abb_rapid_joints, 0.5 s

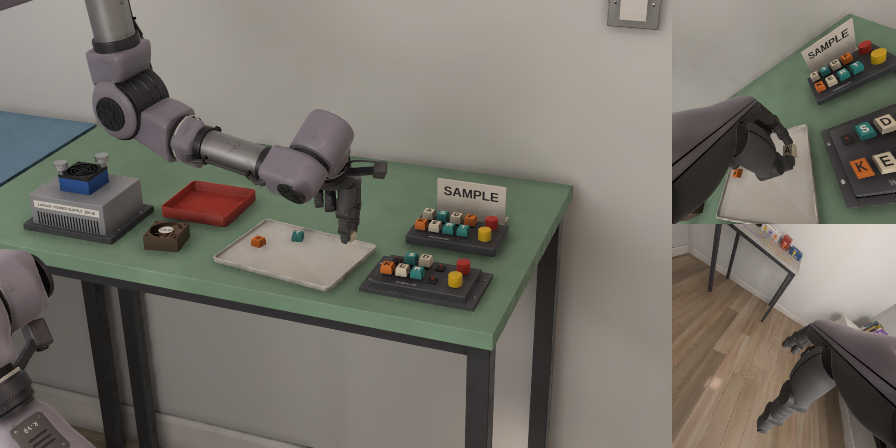R joints 21 22 82 23 -67 -3, 592 -425 190, 0 0 -100, 100 0 0, 96, tips 15 -12 123, 26 105 124, 5 106 125, -16 106 122, -40 102 103. L joints -2 4 87 -30 -100 112, 340 402 63, 0 0 -100, 40 -92 0, 4, tips 13 -33 124, 21 -59 125, 5 -44 67, -11 -40 59, -27 -38 54. Torso joints 733. Base. Camera 1190 -923 860, -49 75 -45, 84 54 -3
T_ROB_R: MoveAbsJ [21.4,21.7,82.3,22.7,-67.2,-3.1], vmax, fine, tool0;
T_ROB_R: g_MoveTo 96.0;
T_ROB_R: Set_thumb [15.0,-12.0,123.1];
T_ROB_R: Set_index [25.9,105.4,124.4];
T_ROB_R: Set_middle [5.0,106.3,125.3];
T_ROB_R: Set_ring [-16.1,106.2,121.7];
T_ROB_R: Set_little [-39.7,102.0,103.2];
T_ROB_L: MoveAbsJ [-1.7,3.8,86.6,-30.2,-99.6,112.1], vmax, fine, tool0;
T_ROB_L: g_MoveTo 3.8;
T_ROB_L: Set_thumb [13.4,-32.6,123.7];
T_ROB_L: Set_index [21.5,-58.8,124.9];
T_ROB_L: Set_middle [5.0,-44.0,66.6];
T_ROB_L: Set_ring [-11.5,-40.0,58.6];
T_ROB_L: Set_little [-27.2,-37.7,54.3];
Set_torso [732.5];
Set_base [0.0,0.0,0.0];

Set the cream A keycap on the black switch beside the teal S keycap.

T_ROB_R: MoveAbsJ [21.5,21.7,82.2,22.8,-67.2,-3.1], vmax, fine, tool0;
T_ROB_L: MoveAbsJ [12.0,5.0,69.0,-28.7,-95.9,113.9], vmax, fine, tool0;
T_ROB_L: g_MoveTo 0.0;
T_ROB_L: Set_thumb [16.8,-47.8,119.0];
T_ROB_L: Set_index [20.6,-44.9,119.6];
T_ROB_L: Set_middle [5.0,-45.0,63.1];
T_ROB_L: Set_ring [-11.4,-41.0,56.9];
T_ROB_L: Set_little [-27.3,-39.5,51.2];
Set_base [-0.2,0.0,0.0];
